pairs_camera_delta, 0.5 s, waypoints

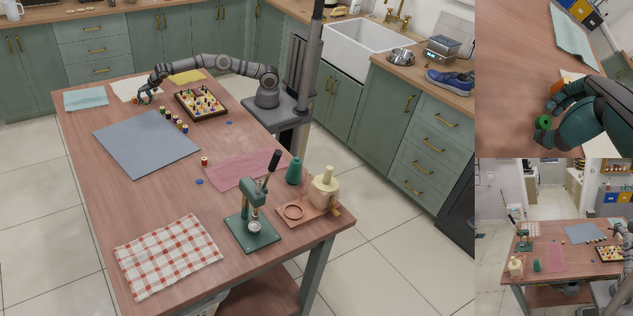R -492 -304 1965, -4 76 65, -97 -17 15, 29, tips 13 19 104, 20 60 105, 5 60 105. Base. Camera 1084, 4 -76 -65

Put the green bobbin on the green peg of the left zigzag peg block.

position x=+0 y=+4 z=+4 grip=+1 thumb thumb_x=+0 thumb_y=+0 thumb_z=+0 index index_x=+0 index_y=+0 index_z=+0 middle middle_x=+0 middle_y=+0 middle_z=+0
